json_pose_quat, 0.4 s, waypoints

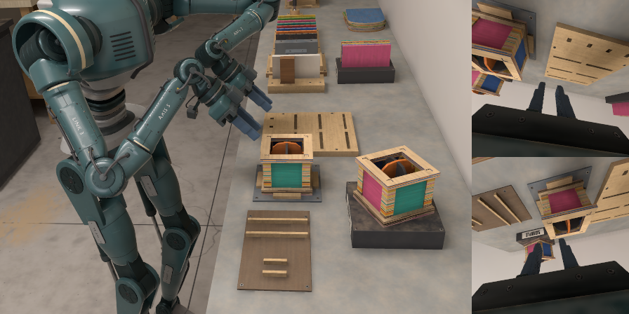R 464 -45 168, 64 23 -73, -34 94 0, 34. L 412 150 142, 66 24 -71, -35 94 0, 22. Base. Camera 945 -1049 758, -41 76 -51, 90 44 -6
{"right": {"position": [0.464, -0.045, 0.168], "rotation": [0.363, -0.162, 0.915, 0.063], "gripper": 0.034}, "left": {"position": [0.412, 0.150, 0.142], "rotation": [0.373, -0.164, 0.911, 0.066], "gripper": 0.022}, "base": [0.000, 0.000, 0.000]}

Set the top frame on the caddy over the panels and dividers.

{"right": {"position": [0.445, -0.053, 0.200], "rotation": [0.362, -0.162, 0.916, 0.061]}, "left": {"position": [0.413, 0.150, 0.142]}}
